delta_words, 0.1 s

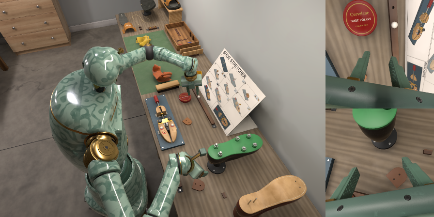R 116 895 441, 45 82 36, 62 0 -78, 84. L 138 904 905, 15 99 1, 98 -15 -9, 38. Base. Camera 1015, -3 75 66, 100 4 0

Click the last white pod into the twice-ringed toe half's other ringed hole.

R right 0 L right 31 down 26 away 37 tipnear 1 ccw 14 tipleft 5 B500500500
